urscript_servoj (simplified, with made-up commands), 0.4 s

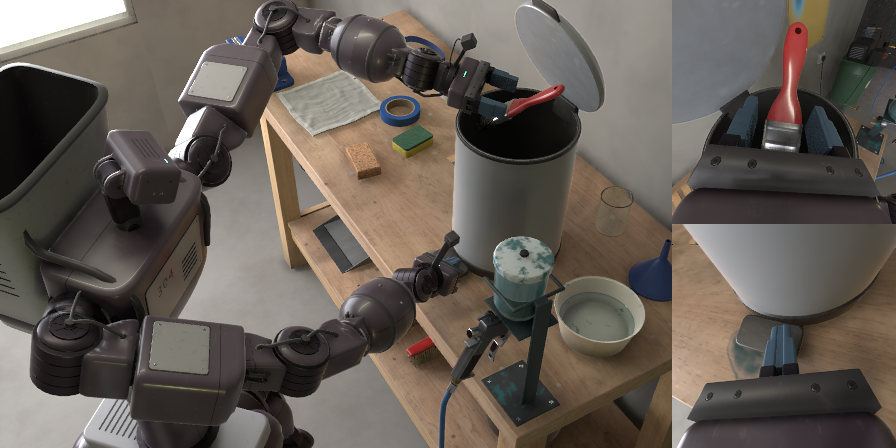R joints 84 -8 -85 48 -127 11 28, 594 379 37, 32 83 -46, 93 -36 0, 0. L joints 48 107 -38 106 -138 14 51, 658 503 413, 98 -9 -16, -13 -96 -25, 60. Torso joints 234. Camera 816 -778 1313, -28 66 -69, 94 32 -8
right: servoj([1.4672, -0.1310, -1.4892, 0.8442, -2.2233, 0.2006, 0.4866])
right: rq_move(255)
left: servoj([0.8330, 1.8687, -0.6635, 1.8465, -2.4054, 0.2409, 0.8885])
left: rq_move(93)
set_torso([0.234])

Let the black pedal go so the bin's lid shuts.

right: servoj([1.4746, -0.1418, -1.5153, 0.8219, -2.1891, 0.1928, 0.4773])
left: servoj([0.8354, 1.8709, -0.6672, 1.8443, -2.3879, 0.2374, 0.8792])
left: rq_move(0)
